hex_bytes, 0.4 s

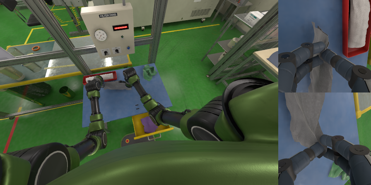R -99 752 511, -15 78 60, 0 -61 79, 0, tips 0 -9 145, 12 1 146, -12 3 146. L -340 751 490, -9 93 37, -1 -37 93, 0, tips 0 4 145, 12 -7 147, -12 -7 147. Base. Camera 1709, 0 88 47, 100 0 0

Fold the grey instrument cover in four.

7C965D8807CB812809FFF8008008008008008008008008007CE6978F0753824800FFF800800800800800800800800800800800800
